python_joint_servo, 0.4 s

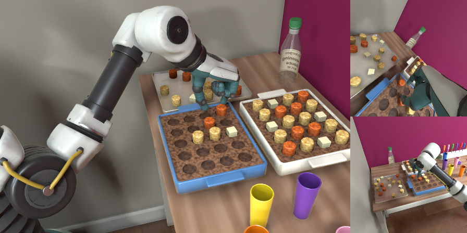R joints 23 20 107 5 -89 24, 527 -361 77, 0 0 -100, 92 -38 0, 18, tips 15 24 124, 16 70 126, 6 44 68, -10 42 59, -22 41 55. Torso joints 259. Base. Camera 71 -700 487, 55 56 -61, 67 -74 -8
arm.servo_j([0.398, 0.341, 1.867, 0.090, -1.555, 0.422])
arm.gripper.move(0.018)
arm.move_thumb(0.015, 0.024, 0.124)
arm.move_index(0.016, 0.070, 0.126)
arm.move_middle(0.006, 0.044, 0.068)
arm.move_ring(-0.010, 0.042, 0.059)
arm.move_little(-0.022, 0.041, 0.055)
torso.move(0.259)
base.move(0.000, 0.000, 0.000)

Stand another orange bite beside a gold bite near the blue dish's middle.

arm.servo_j([0.656, 0.212, 1.507, 0.046, -1.425, 0.222])
arm.gripper.move(0.021)
arm.move_thumb(0.015, 0.022, 0.124)
arm.move_index(0.015, 0.071, 0.126)
arm.move_middle(0.006, 0.044, 0.073)
arm.move_ring(-0.010, 0.040, 0.065)
arm.move_little(-0.021, 0.039, 0.058)
